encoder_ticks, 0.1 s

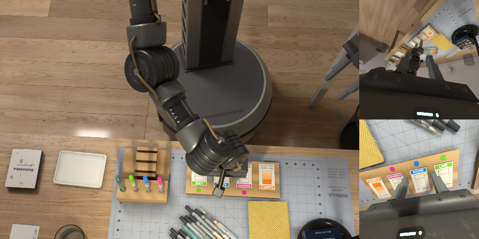R joints 51 7 -48 47 -77 -52 -58, 588 -145 36, 6 -1 -100, -25 -97 0, 58. L joints 101 43 -108 119 -42 1 92, 498 127 320, 15 -55 -82, 96 26 0, 44. Torso joints 824. Camera 887 -320 1221, -39 7 -92, 20 98 -1
2629,2133,1502,2583,1170,1456,1384,58,3193,2532,821,3404,1569,2058,3090,44,824

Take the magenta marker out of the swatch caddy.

2588,2201,1522,2793,1104,1452,1499,58,3194,2531,821,3405,1569,2056,3093,44,825
